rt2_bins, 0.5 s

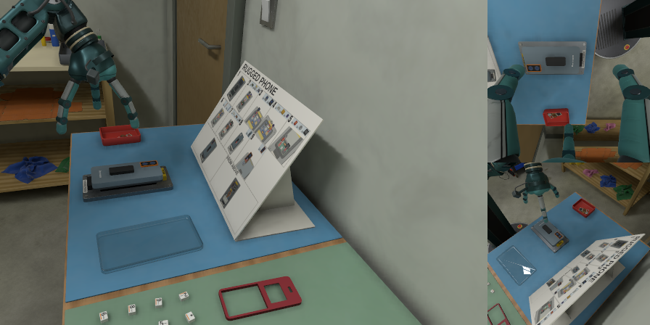R 449 53 168, 0 0 -100, -65 76 0, 148, tips 0 -84 152, 73 42 153, -73 42 153. Base. Camera 192 -693 498, 61 62 -49, 75 -66 9

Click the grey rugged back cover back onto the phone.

1 128 128 128 128 128 128 1 128 128 128 128 128 128 128 128 128 128 128 128
